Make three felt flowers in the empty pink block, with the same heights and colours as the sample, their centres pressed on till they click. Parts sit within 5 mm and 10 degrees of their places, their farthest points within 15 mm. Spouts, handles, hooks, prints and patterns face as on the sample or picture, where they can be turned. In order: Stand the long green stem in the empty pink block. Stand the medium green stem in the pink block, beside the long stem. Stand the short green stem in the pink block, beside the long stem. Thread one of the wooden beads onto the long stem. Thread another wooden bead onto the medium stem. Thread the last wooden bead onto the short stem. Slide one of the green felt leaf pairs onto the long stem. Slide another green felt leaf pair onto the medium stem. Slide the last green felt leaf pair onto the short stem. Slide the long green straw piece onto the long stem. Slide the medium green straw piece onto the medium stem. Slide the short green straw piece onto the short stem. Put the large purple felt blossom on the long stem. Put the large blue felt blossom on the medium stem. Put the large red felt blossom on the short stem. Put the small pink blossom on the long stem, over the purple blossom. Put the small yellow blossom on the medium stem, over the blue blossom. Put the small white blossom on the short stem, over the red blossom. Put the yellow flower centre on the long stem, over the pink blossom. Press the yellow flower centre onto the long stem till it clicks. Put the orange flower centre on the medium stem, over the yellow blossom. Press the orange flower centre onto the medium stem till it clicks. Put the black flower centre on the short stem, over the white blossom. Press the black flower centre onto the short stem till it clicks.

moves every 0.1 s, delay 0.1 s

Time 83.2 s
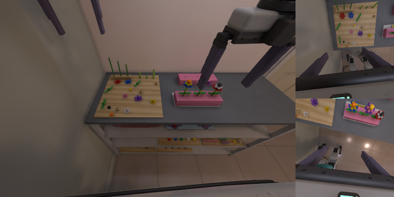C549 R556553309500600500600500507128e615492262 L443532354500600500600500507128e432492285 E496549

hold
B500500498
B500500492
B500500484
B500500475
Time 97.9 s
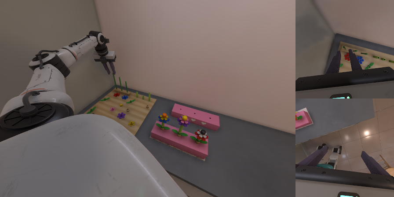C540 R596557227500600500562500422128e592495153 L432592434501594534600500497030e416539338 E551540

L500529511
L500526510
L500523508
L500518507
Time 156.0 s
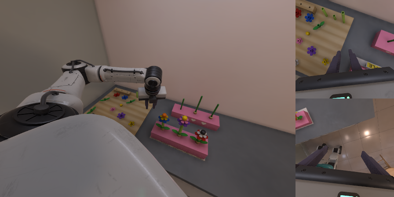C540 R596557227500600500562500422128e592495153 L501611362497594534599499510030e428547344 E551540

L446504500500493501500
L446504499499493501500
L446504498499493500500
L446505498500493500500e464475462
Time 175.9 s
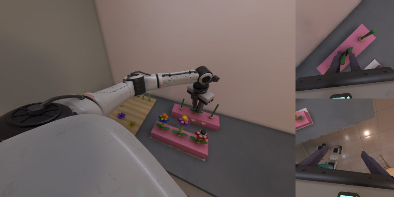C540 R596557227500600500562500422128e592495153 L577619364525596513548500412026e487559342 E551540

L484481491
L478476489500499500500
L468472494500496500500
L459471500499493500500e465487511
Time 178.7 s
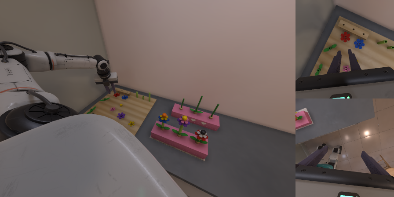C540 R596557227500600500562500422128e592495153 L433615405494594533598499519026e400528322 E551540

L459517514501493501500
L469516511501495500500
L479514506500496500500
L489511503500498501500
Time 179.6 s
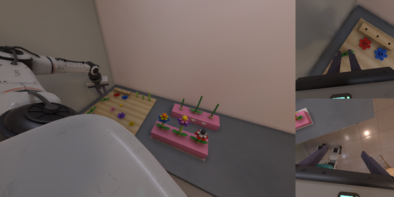C540 R596557227500600500562500422128e592495153 L415625411490594532595500530026e401530324 E551540

L500506500
L499513499500499499500
L500517499
L500517500501500500497
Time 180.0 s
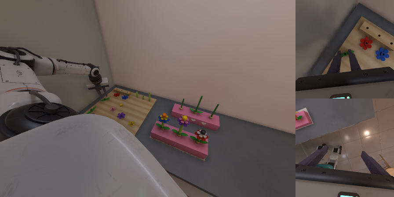C540 R596557227500600500562500422128e592495153 L414628411490594532595500531026e401531325 E551540

L501514500501501500496
L500509500500500500500
hold
L500501500500500500497
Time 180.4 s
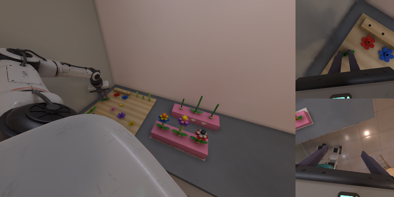C540 R596557227500600500562500422128e592495153 L415633411490594533595499530022e403532326 E551540

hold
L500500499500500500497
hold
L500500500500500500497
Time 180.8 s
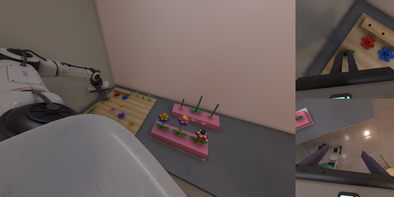C540 R596557227500600500562500422128e592495153 L415633411490594533595499530017e403532326 E551540

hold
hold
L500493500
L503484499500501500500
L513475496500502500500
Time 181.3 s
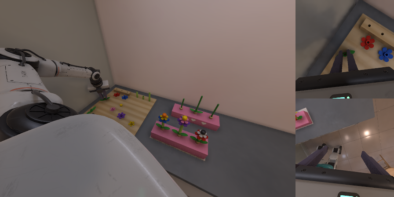C540 R596557227500600500562500422128e592495152 L415631411490594533595499530016e402532326 E551540

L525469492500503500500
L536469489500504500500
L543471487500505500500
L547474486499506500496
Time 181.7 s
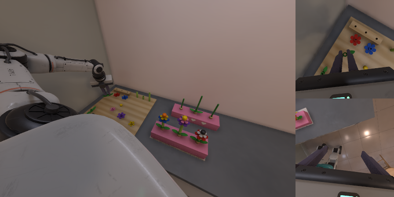C540 R596557227500600500562500422128e592495153 L427619407492594534597499525017e400528322 E551540

L548477486499506500508
L550480485500507500500
L550480485500507500500
L550481485500508500500
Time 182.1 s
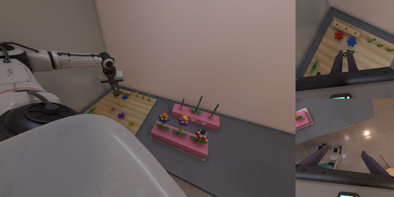C540 R596557227500600500562500422128e592495153 L448609400495594534599500516016e401529324 E551540

L551483485499508499500
L551484484499508499500
L551484484500509500500
L552484485500509500500
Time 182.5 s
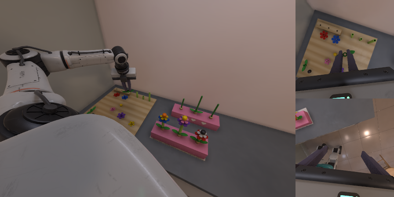C540 R596557227500600500562500422128e592495153 L470601394499594534600500504016e406533330 E551540

L552485485500509500500
L552486484500509500500
L552486484500509500500e536515522
L552487484500509500500
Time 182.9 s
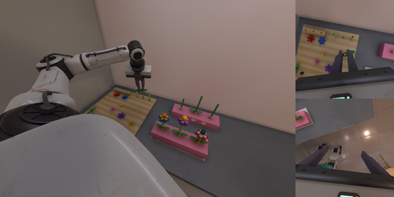C540 R596557227500600500562500422128e592495153 L493594386504594534599500490016e418542339 E551540

L552487485500509499500
L553489484500509499500
L553489484500510500500
L553489484500510500500
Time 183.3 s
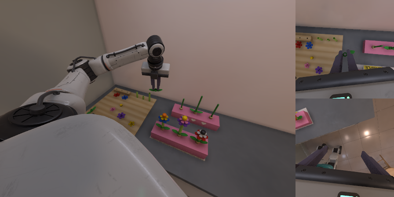C540 R596557227500600500562500422128e592495153 L516589380509594533597500476016e436547347 E551540

L552490484500509500500
L552491484500508499500
L553491484500508499500
L554492484501509499500e546493498
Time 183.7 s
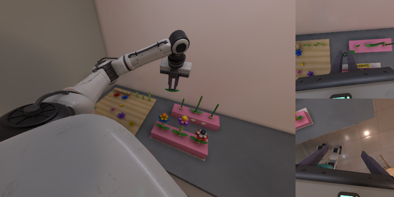C540 R596557227500600500562500422128e592495153 L539584373513594531593500464016e458549350 E551540

L553493484501509500500
L553493484500508499500
L553495484500507499500
L553497484500507499500
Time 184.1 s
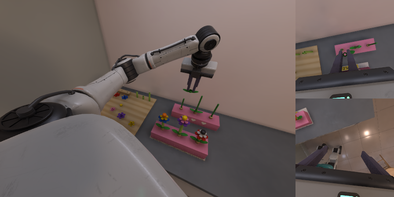C540 R596557227500600500562500422128e592495153 L562581365516594529588500452016e479546348 E551540

L553498483501507499500
L553501484501506499500
L550504485501505499500
L542509487500504499500
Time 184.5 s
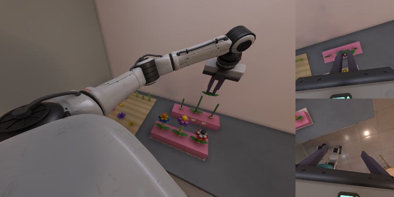C540 R596557227500600500562500422128e592495153 L585581358519594528583500444016e499543339 E551540

L532513491500503499500
L519514495500502499500
L509512498
L503507500
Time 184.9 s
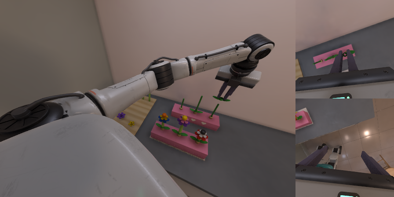C540 R596557227500600500562500422128e591495153 L597586354520594527581500441016e510542330 E551540

hold
hold
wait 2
L500507501
L500513501501501500500
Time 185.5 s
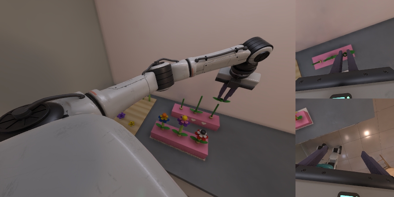C540 R596557227500600500562500422128e592495153 L597587355521594527581499441016e511543330 E551540

L500515501
L500513500500500500500
L500511499e499503501
L500511500e498503501
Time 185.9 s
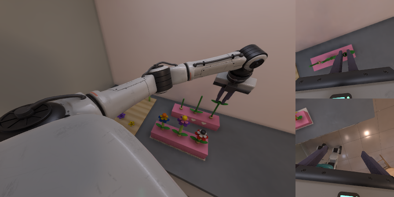C540 R596557227500600500562500422128e592495153 L597593355521594528580500440016e510546330 E551540

L500519500e498507501
L500528500
L500534500
L500536501
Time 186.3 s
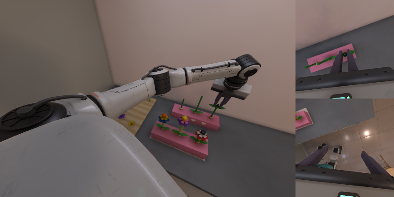C540 R596557227500600500562500422128e592495153 L597601355521594528580500440016e509550331 E551540

L500532501
L501526500
L501519500
L500512500
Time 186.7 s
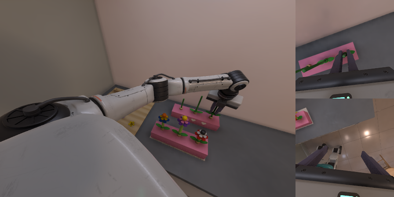C540 R596557227500600500562500422128e592495153 L597615355521594527580500440016e509557330 E551540

L500505500
L500501500
hold
hold
L500500500500500500510
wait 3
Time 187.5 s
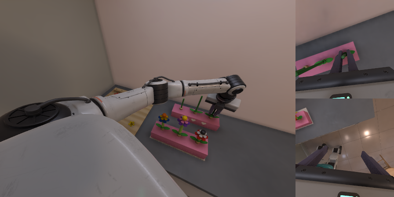C540 R596557227500600500562500422128e592495153 L597619355521594528580500440016e508558329 E551540

hold
hold
L498497498
L495493494
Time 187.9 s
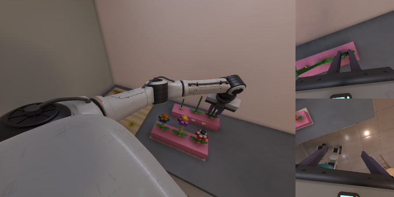C540 R596557227500600500562500422128e592495153 L597618355521594528580500440026e508558329 E551540

L492488490
L489483487
L483483488500499500500
L474486494500497500500
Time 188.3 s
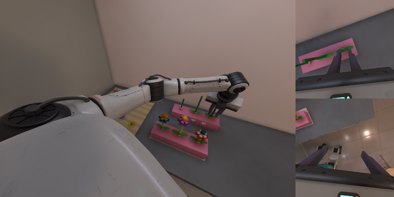C540 R596557227500600500562500422128e592495153 L593612350521594528580500440026e505558332 E551540

L463491500499495501500e471499519
L453493505499494501500
L447495507499493501500
L445497508499492501500
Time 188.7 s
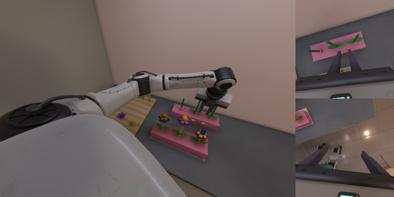C540 R596557227500600500562500422128e592495153 L576608351519594529585499447026e492558340 E551540

L444498509499491501500
L444499510499490501500
L444500510499489501500
L445501510499489501500
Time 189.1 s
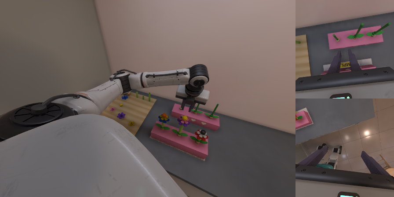C540 R596557227500600500562500422128e592495153 L552607354515594531591499459026e472559347 E551540

L445501510499488501500e454491504
L444501510498488501500e452489501
L445501510498488501500
L445503510499487501500
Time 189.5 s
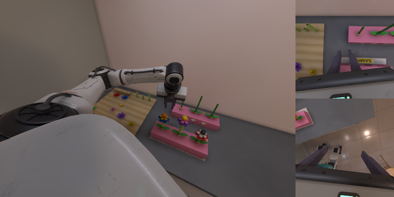C540 R596557227500600500562500422128e592495153 L528607359509594531597499475026e451557348 E551540

L445503510499487501500
L445502510499487501500
L445503509499487501500
L445503509499487500500
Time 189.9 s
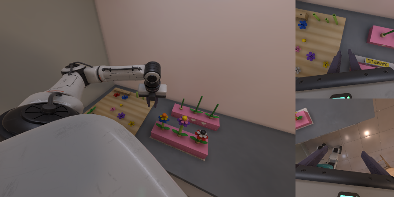C540 R596557227500600500562500422128e592495153 L504608363503595532600499494026e430550344 E551540

L445503509499487500500
L445504509499487501500
L446505509499487501500
L446504510499487500500
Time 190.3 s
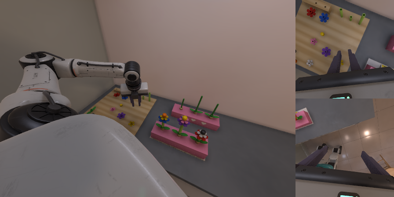C540 R596557227500600500562500422128e592495153 L480610367496595530599499514026e411538334 E551540

L445505509499487500500e474473470
L445505509499487500500e478478471
L446505509499488500500
L446506509499489500500
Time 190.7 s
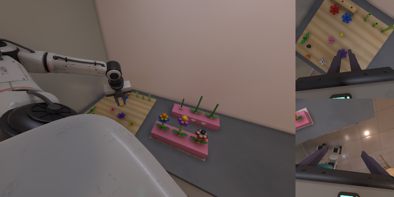C540 R596557227500600500562500422128e592495153 L456612371491596528594499533026e400526322 E551540

L446507509500489500500
L446507508500489500500
L446508508499490501500
L447509509499491501500
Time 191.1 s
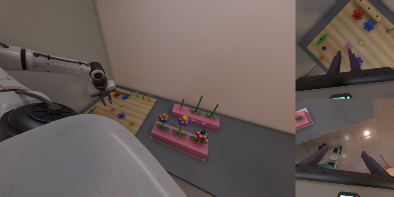C540 R596557227500600500562500422128e592495153 L433615375487596525588499548026e394518311 E551540

L448510509500492500500
L448511508500492500500e495501491
L454512507500493500500
L462512506500495500500
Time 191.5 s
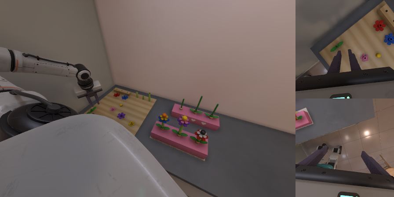C540 R596557227500600500562500422128e592495153 L410620379484596522581500559026e392516306 E551540

L473512504500497500500
L484511503500498501500
L493507501
L498503500
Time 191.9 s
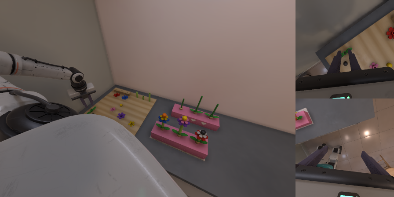C540 R596557227500600500562500422128e592495153 L400625380483596522578500562026e392518306 E551540

L500501500500500500500
hold
hold
L501506500
L501513499
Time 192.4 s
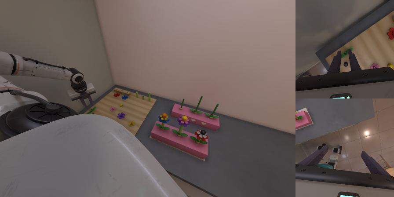C540 R596557227500600500562500422128e592495153 L399626380483596522578500562026e392518307 E551540

L500516499
L499516500500500500497
L500513500500500500496
L500508501
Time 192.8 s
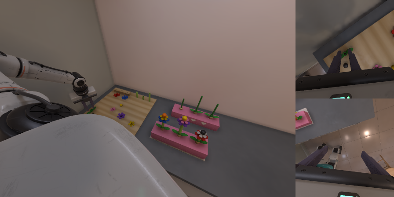C540 R596557227500600500562500422128e592495153 L400632380483596521578500562026e393520310 E551540

L500504500
L500501500500500500497
hold
L500500500500500500497
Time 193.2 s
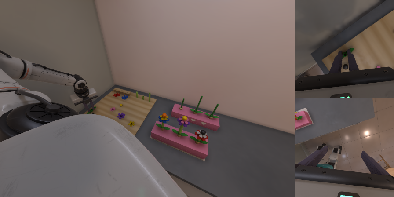C540 R596557227500600500562500422128e592495153 L400634380483596521578500562019e393521311 E551540

hold
L500500500500500500497
hold
hold
L501492500
